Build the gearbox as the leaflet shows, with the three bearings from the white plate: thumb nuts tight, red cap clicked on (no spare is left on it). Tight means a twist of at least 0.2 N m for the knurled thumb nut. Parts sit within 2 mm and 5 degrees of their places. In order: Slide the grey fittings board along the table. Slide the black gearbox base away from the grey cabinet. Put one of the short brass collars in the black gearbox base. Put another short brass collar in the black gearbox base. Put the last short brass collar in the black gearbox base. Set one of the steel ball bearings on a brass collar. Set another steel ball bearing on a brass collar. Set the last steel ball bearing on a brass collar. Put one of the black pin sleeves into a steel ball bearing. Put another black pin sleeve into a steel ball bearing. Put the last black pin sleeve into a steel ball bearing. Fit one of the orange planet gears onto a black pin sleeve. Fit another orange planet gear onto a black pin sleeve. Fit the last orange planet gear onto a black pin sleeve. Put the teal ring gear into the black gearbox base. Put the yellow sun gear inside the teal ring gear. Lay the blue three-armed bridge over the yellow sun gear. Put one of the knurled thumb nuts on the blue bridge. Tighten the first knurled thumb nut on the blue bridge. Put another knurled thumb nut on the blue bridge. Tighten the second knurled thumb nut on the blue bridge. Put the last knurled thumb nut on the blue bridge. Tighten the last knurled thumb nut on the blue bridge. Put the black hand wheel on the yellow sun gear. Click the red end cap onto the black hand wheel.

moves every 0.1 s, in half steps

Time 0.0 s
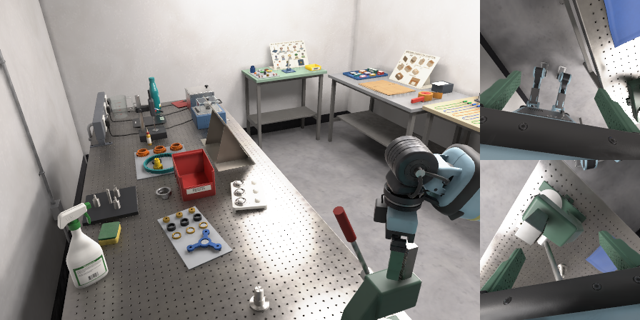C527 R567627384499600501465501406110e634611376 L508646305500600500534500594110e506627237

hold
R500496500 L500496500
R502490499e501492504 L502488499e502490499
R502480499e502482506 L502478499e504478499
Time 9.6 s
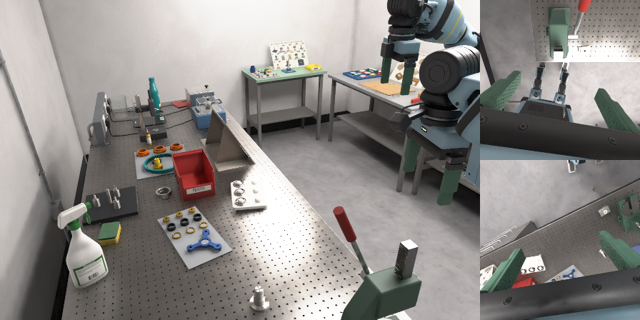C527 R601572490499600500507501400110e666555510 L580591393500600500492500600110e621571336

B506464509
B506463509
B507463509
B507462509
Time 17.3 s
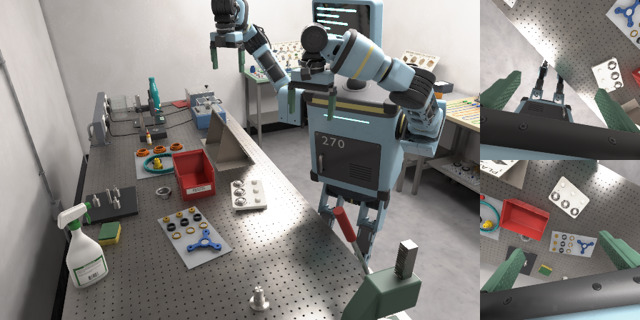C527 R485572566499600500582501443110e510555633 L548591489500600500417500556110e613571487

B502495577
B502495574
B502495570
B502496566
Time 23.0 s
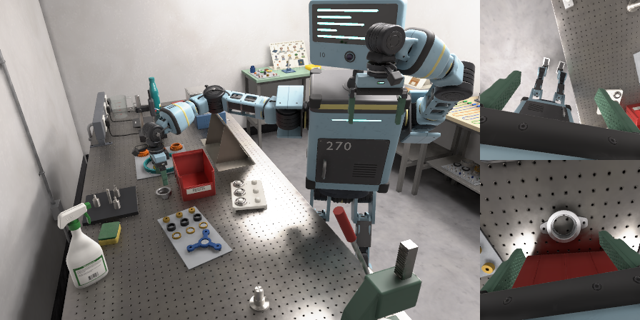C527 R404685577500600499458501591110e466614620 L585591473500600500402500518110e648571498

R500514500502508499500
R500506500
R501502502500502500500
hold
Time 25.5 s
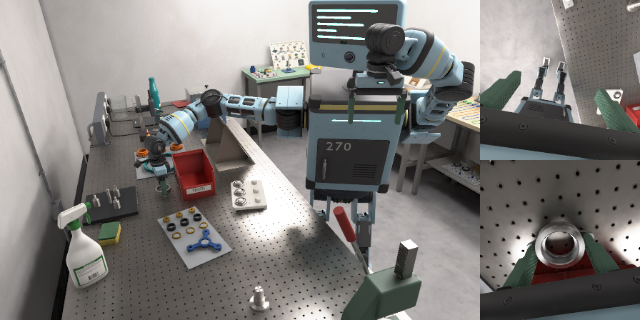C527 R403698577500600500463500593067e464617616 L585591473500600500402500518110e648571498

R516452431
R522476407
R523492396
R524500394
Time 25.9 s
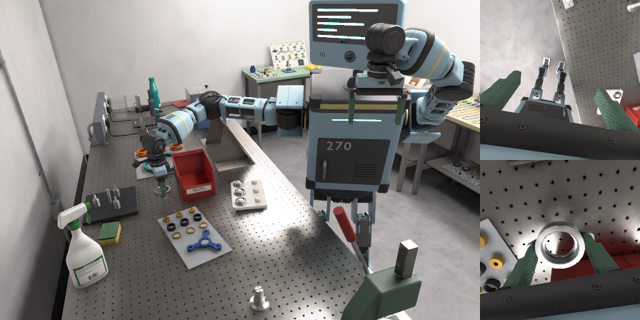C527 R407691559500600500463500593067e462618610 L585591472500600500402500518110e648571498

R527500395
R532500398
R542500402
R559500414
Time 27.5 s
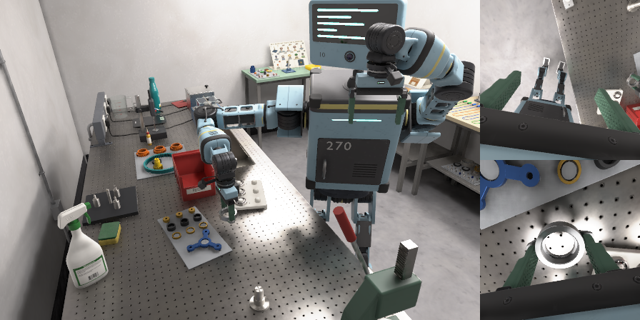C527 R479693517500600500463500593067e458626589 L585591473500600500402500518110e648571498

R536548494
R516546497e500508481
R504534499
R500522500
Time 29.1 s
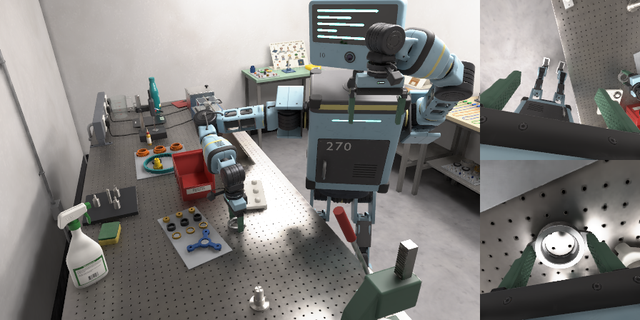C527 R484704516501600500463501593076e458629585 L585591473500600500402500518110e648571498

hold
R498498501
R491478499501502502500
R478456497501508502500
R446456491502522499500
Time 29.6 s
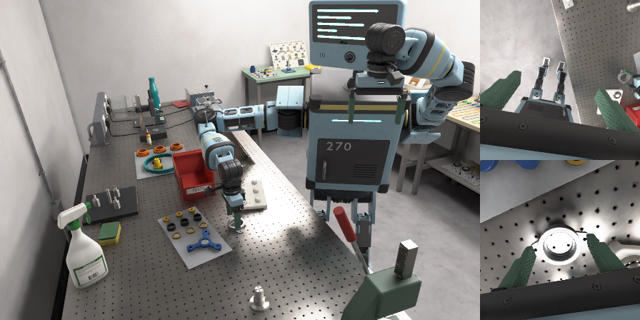C527 R481698515500600500468500595076e458627586 L585591473500600500402500518110e648571498

R412470486502536499486
R395486484500542500500
R390496484500544500500
R390504484501544502500
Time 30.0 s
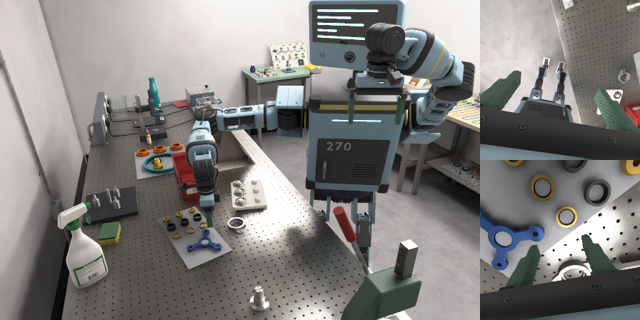C527 R457695512501600501500499600062e458626587 L585591473500600500402500518110e648571498

R395508484501542502500
R415508488499534503500
R440506492499524503500
R468502494501512502500
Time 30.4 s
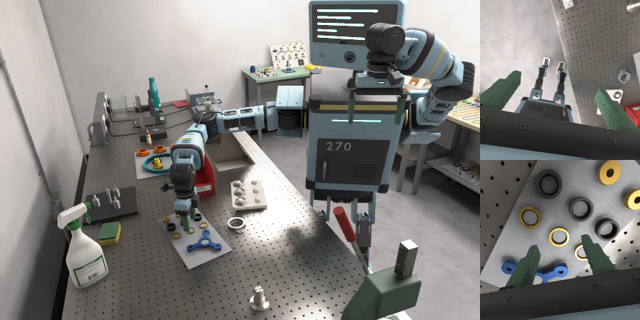C527 R441696509501600500522499597062e458628583 L585591473500600500402500518110e648571498

R490500497500504500500
hold
hold
R504518501501500502488
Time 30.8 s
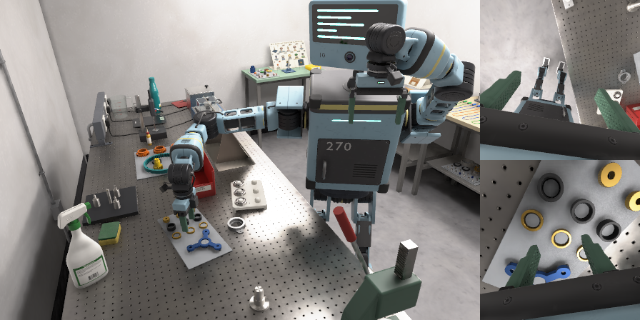C527 R440697509501600500523500597062e458628582 L585591473500600500402500518110e648571498

R507534502
R504536501
R500528500
R500518500
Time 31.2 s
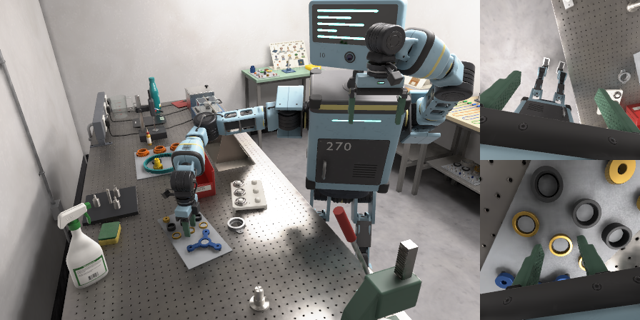C527 R441704509500600501523499597050e458630581 L585591473500600500402500518110e648571498

R500508500
hold
R500502500500500500473
hold
hold
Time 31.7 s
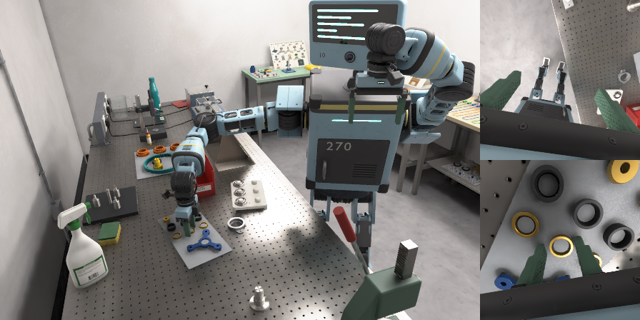C527 R441704509500600500523500597036e458630581 L585591473500600500402500518110e648571498

hold
R501502497
R504502482
R508502461
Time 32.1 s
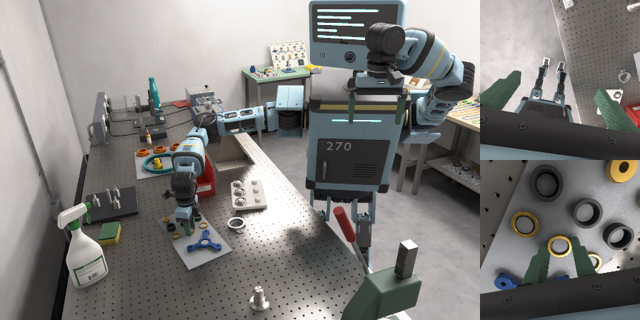C527 R441704508500600500523500597032e458631580 L585591473500600500402500518110e648571498

R507502449e505508454
R508502444
R507502442
R508502444
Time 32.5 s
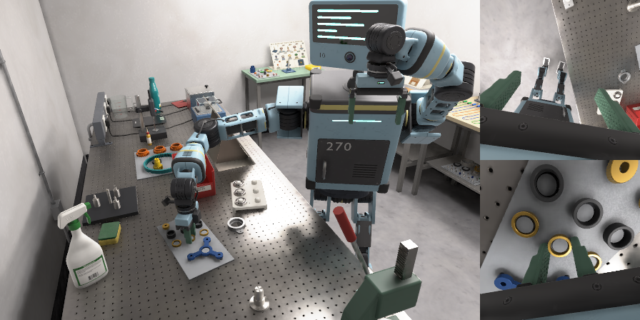C527 R443704497500600501523499597032e459633569 L585591473500600500402500518110e648572498

R509500446
R509500446
R508500444
R508500444
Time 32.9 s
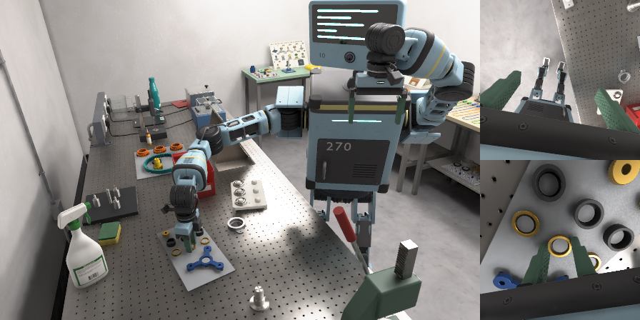C527 R445704485501600501523499597032e463635558 L585591473500600500402500518110e648572498

R509500446
R509500446
R509500446
R509498446
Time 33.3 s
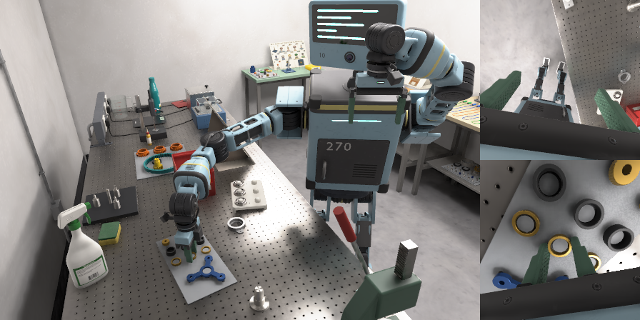C527 R447704474501600501523499597032e468637546 L585591473500600500402500518110e648571498

R507498447
R507498447
R507498453499500503500
R505500460
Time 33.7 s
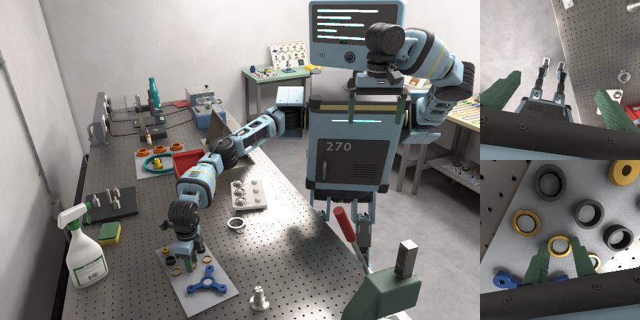C527 R448704463501600501523499597032e477638532 L585591473500600500402500518110e648571498

R502500476
hold
hold
hold
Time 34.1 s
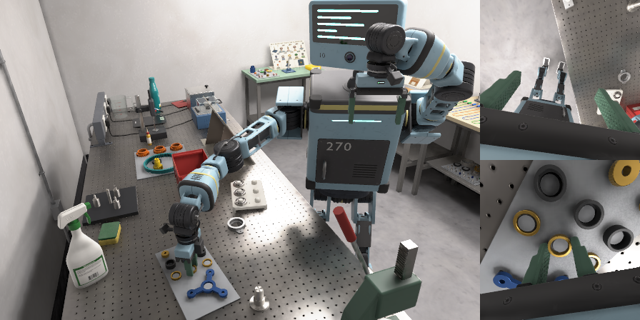C527 R449704460500600500523500597032e481638528 L585591473500600500402500518110e648571498

hold
R501500502500500500510
R501500502500500500509
R500500500
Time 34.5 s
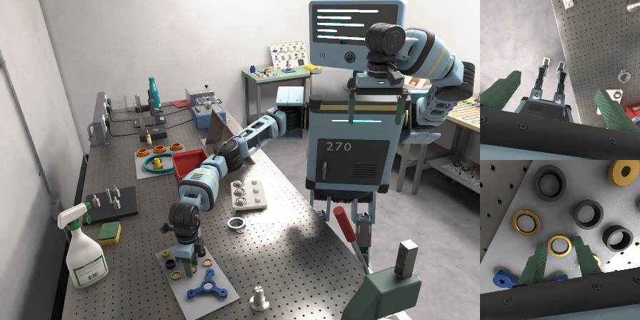C527 R449704460500600500523500597041e481638529 L585591473500600500402500518110e648572498

hold
R498496501
R491476510501498502500
R480458522501498504500
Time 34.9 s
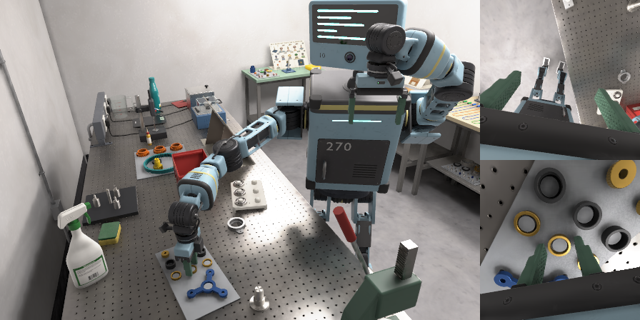C527 R448702460499600501522500597041e479637530 L585591472500600500402500518110e648572498

R455462546501496510500
R432476566504494518493
R422486579505492520500
R422488579505492520500
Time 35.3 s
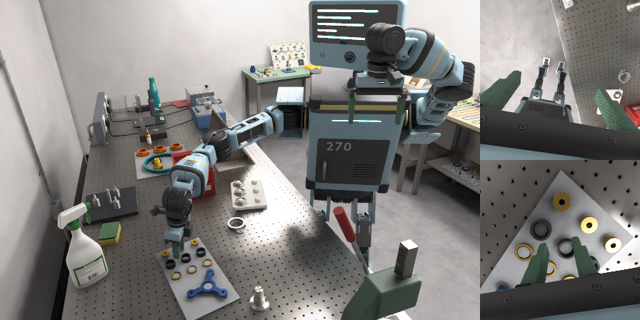C527 R435696473488599502518500598034e469633543 L585591473500600500402500518110e648572498

R420488579505492520500
R421486577503492520500
R420486579503492520500
R420488579503492520500
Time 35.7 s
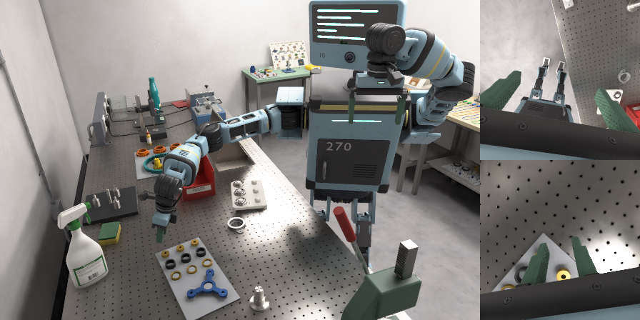C527 R417693491472596504512500599034e462631559 L585591473500600500402500518110e648572498

R421488577503492520500
R421486577504492522500
R421484577502492523500
R421484577501492521500
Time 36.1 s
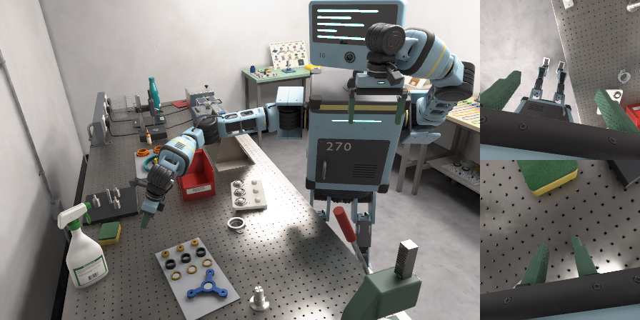C527 R400689508456590503506500600034e458629573 L585591473500600500402500518110e648572498

R422486579501492521500
R421486577501492521500
R421484577499492522500
R421484577499494522500
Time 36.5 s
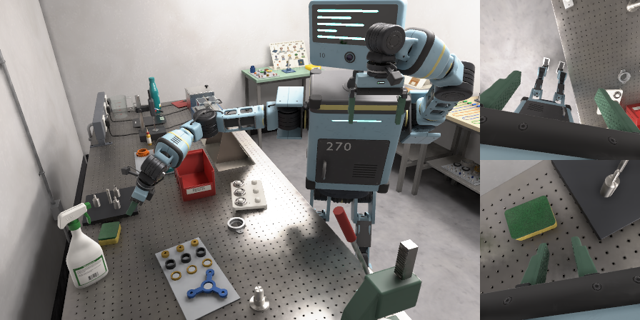C527 R382686525442582501500500600034e458627586 L585591473500600500402500518110e648572498

R423484576499494522500
R423484576499492522500
R421482577499492522500
R423482576499492522500
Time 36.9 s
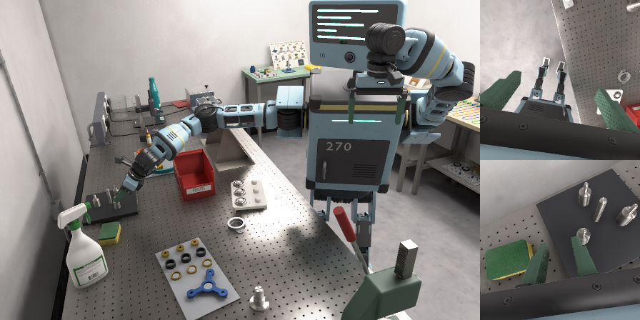C527 R365682541430571497495500600034e458625594 L585591473500600500402500518110e648572498

R424488573499492522500
R425496571498492520500
R442502557499494515500
R461504539498496511500
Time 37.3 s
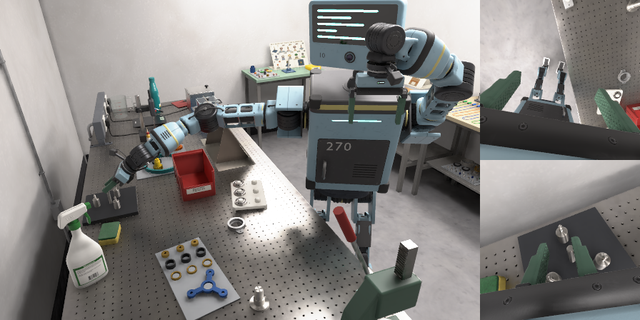C527 R349681557421561492490499599034e458626595 L585591473500600500402500518110e648572498

R481502517
R494500506
hold
hold
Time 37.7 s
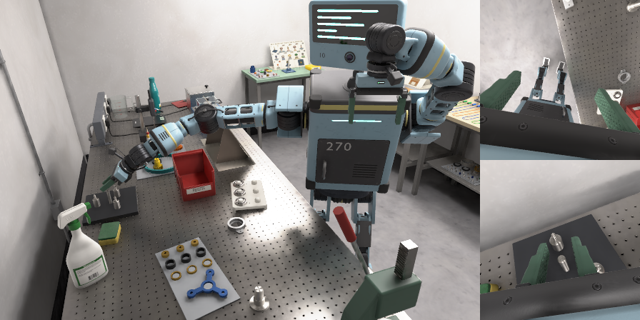C527 R347681559419559491489500599034e458626594 L585591473500600500402500518110e648572498

hold
hold
hold
R499502498
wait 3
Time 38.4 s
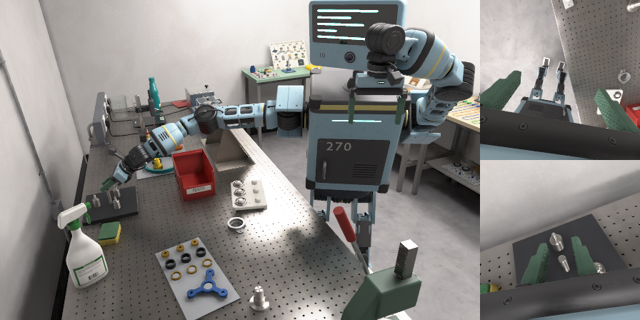C527 R347681559419559491489500599034e458627594 L585591473500600500402500518110e648572498

R501514497501498502500
R500526494
R498532494
R497530499
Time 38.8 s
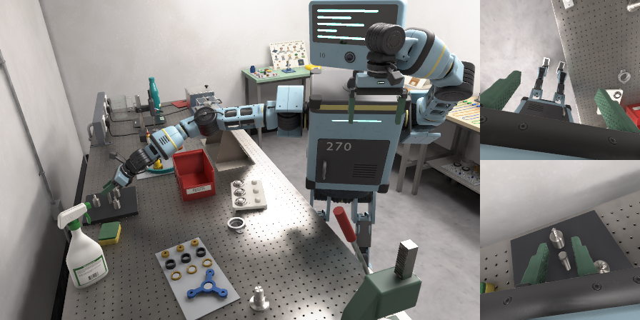C527 R346686558419558491488500599034e458629591 L585591473500600500402500518110e648572498

R499526498
R500522500
hold
R500504500
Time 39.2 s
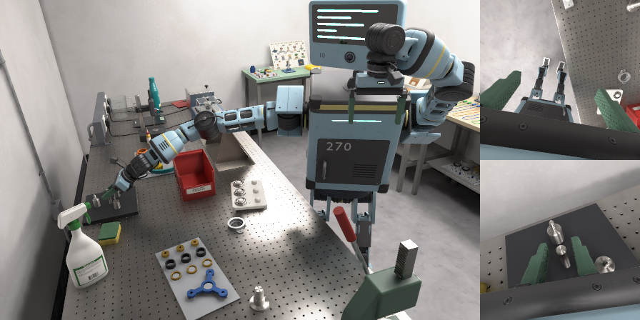C527 R346691558419558491488500599034e458631588 L585591473500600500402500518110e648572498

hold
R500500500500500500466
hold
hold
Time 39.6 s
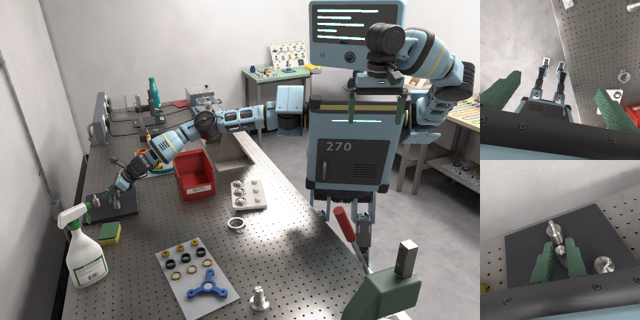C527 R346691559419558491489499599013e458631589 L585591473500600500402500518110e648572498

hold
hold
hold
R510502499504500499500
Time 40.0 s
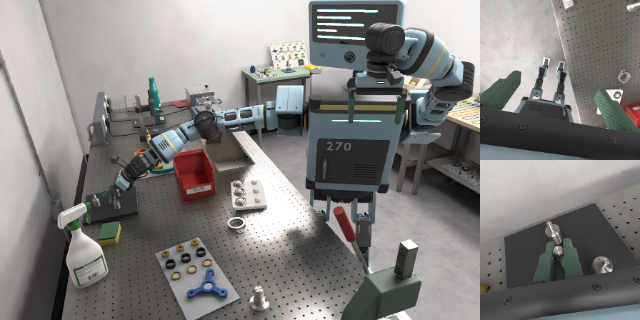C527 R346691558419558490489501599012e458631589 L585591473500600500402500518110e648572498

R526502501
R544502506505498496500
R556502508506498494500
R556502510505500490500
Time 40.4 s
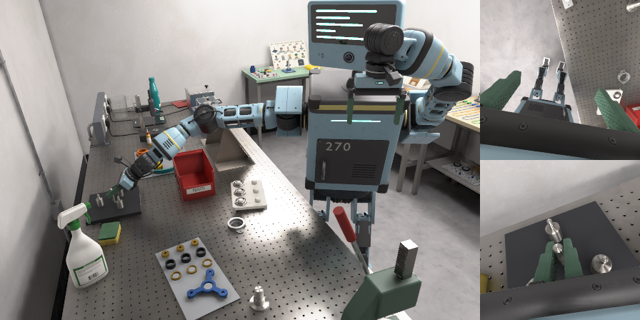C527 R351691559420559490488501599012e458626596 L584591472501600500402501518110e648572498

R561504510506500481500
R566504513508498474500
R567504515509500471500
R569504514506500470500
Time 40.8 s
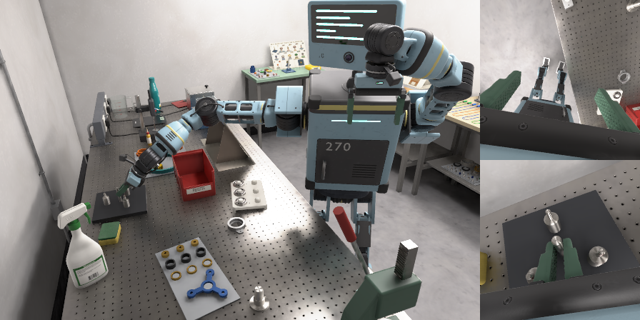C527 R361692561429570491488501599012e460621604 L584591472501600500402501518110e648572498

R567504510506500470500
R565504511505498473500
R560504508504498475500
R558506507504500475500
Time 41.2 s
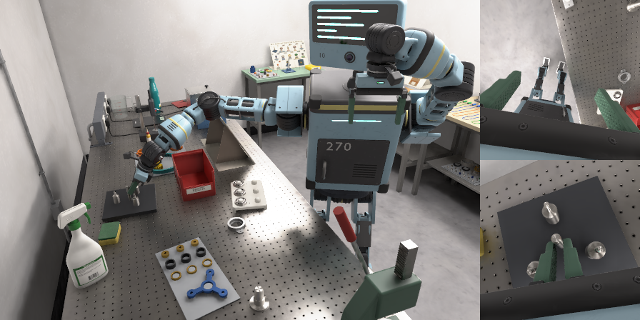C527 R373691563443582493488501599012e461617609 L585591473500600500402500518110e648572498

R559508505505500473500e506496517
R562508501504500475500
R562508495504498482500
R557510488503498484500
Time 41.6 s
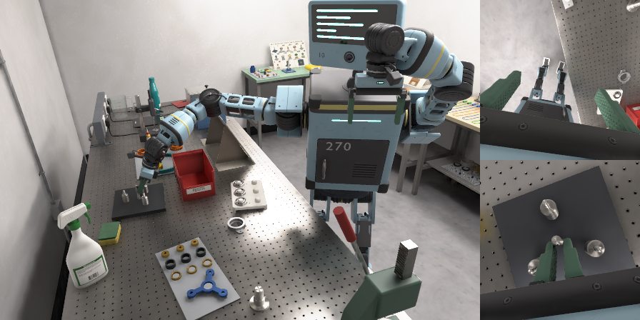C527 R382691564454588495489500599012e463615613 L584591473500600500402500518110e648571498

R551510482504498486500
R542510481502498489500
hold
R519510489
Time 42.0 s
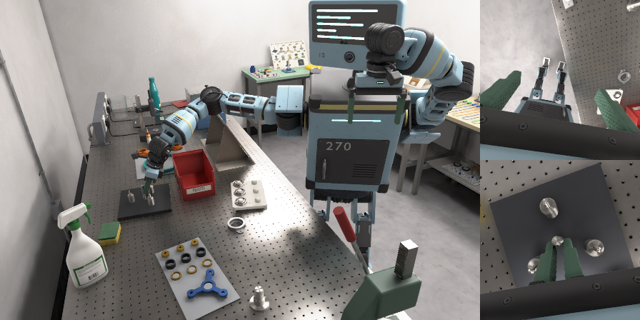C527 R388691563457590496489499599012e463613614 L584591473500600500402500518110e648571498

hold
hold
R502498499500500500500
hold
hold
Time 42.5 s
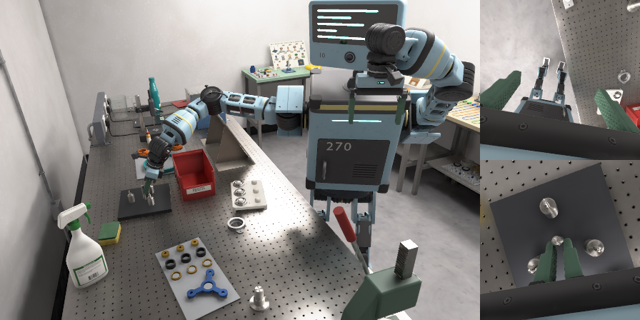C527 R388691563457590496489499599012e464613614 L585591473500600500402500518110e648572498

hold
R500500500
hold
hold
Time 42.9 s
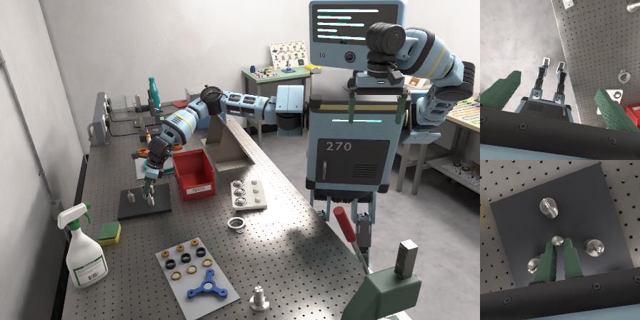C527 R388691563457590496489499599012e463613614 L585591473500600500402500518110e648571498

hold
R500500500500500500517
hold
hold
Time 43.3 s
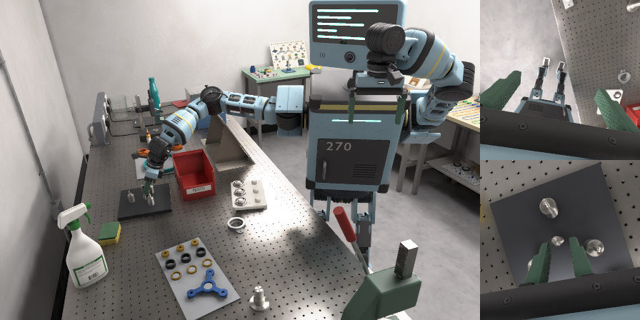C527 R388691563457590496489499599029e463613614 L585591473500600500402500518110e648571498

hold
R502500499501496497500
R505504496502486493500
R506506494501474491500
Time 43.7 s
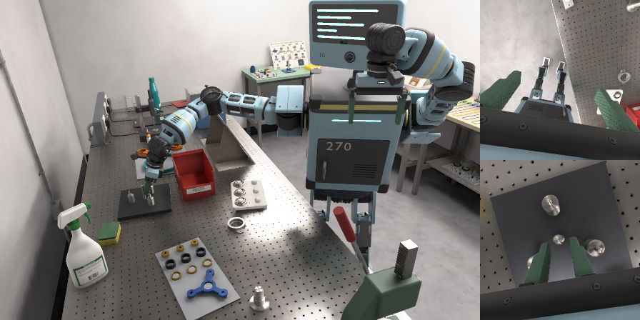C527 R389692563460592494482499598029e463614614 L585591473500600500402500518110e648571498

R497502497503460490500
R485496501503448490500
R480496498503442490500
R483496495506438492500
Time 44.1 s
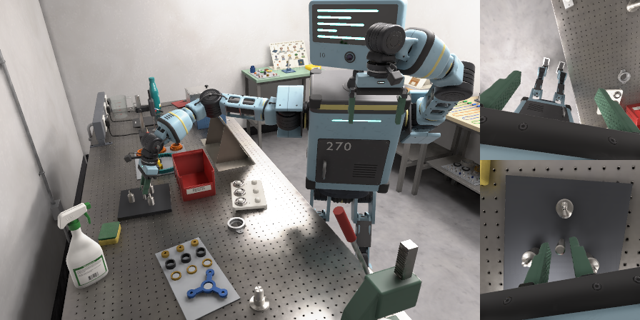C527 R386691562471594483446499584029e463616613 L585591473500600500402500518110e648571498

R491496493506438492500
R499498496506444492500
R502500499502460495500
R502500499501478496471
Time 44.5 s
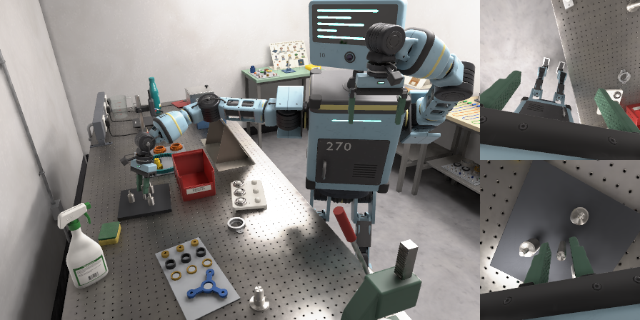C527 R385691562483596477420500560029e461619608 L585591473500600500402500518110e648571498

R500500500501490497500
hold
hold
R505500496
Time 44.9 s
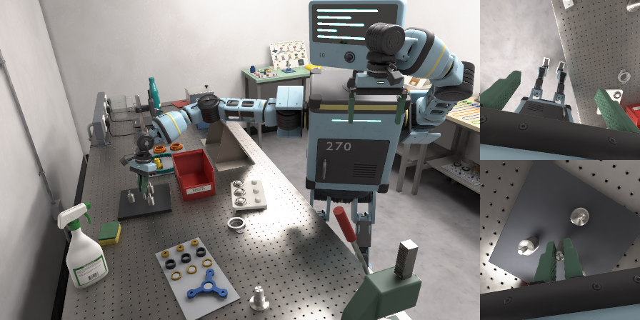C527 R385691562484596478418500558012e461620607 L585591473500600500402500518110e648571498

R516500484500496500500
R528500471500492500500
R540500458500490500500
R544500450500490500500e503502509
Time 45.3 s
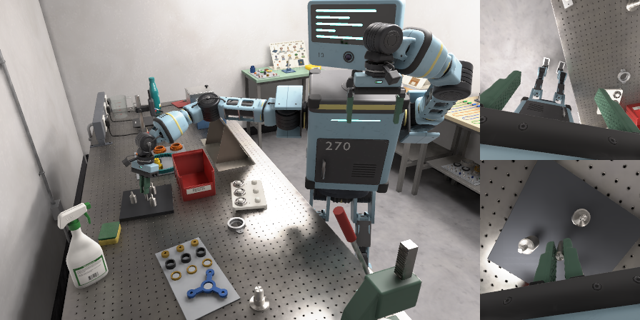C527 R389691559485596477416500554012e461618609 L584591473501600500402501518110e648571498

R541500443500490500500
R537500438500490500500
R532500434
R532500429
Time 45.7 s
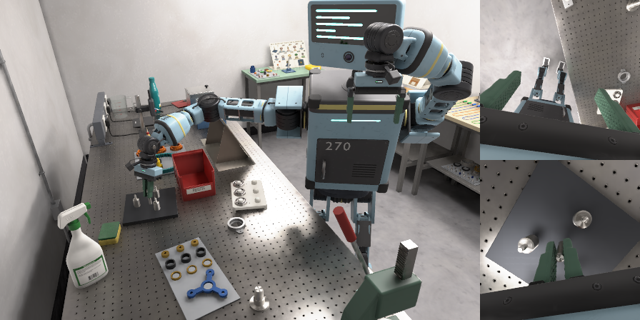C527 R393691551486596477414499551012e461619609 L584590474501600500402501518110e648571498

R534500422
R532498423
R526498423
R526498423
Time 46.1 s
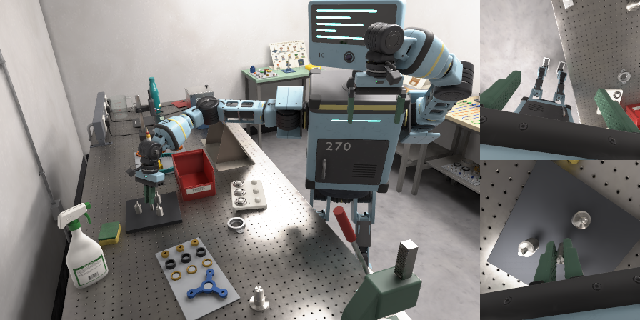C527 R397691540486596477414500551012e460620604 L584591473501600500402501518110e648572498

R531498425498498501500
R535496424
R533498420
R530496428
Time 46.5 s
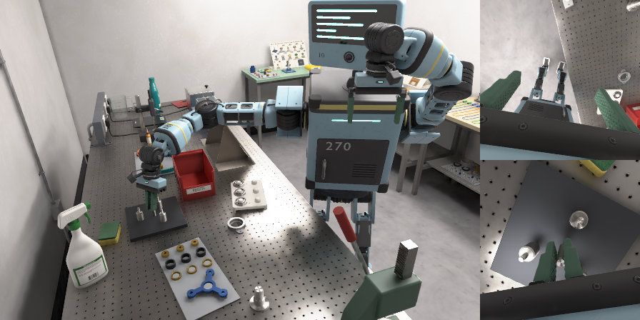C527 R402692528487596477414500550012e459623598 L584591473500600500402500518110e648571498

R525496434
R521496446
R516494456
R513494470
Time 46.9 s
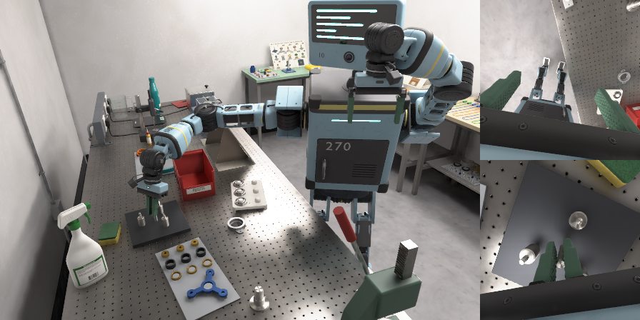C527 R405692521487596477413500550012e458624593 L584591473500600500402500518110e648571498

hold
hold
R516494486499504503500
R528494484499506503500
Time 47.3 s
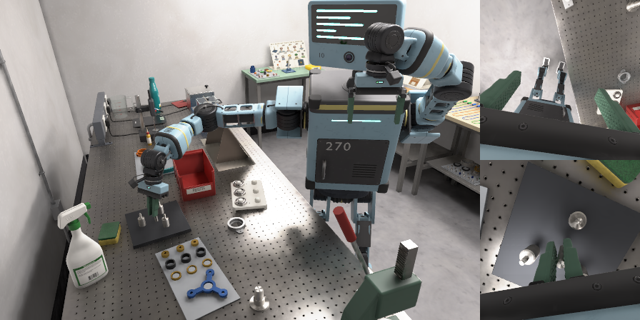C527 R405692521486596477414500552012e458624594 L584591473501600500402501518110e648571498

R540494486498506501500
R546494492500506500500
R554494502
R559494511
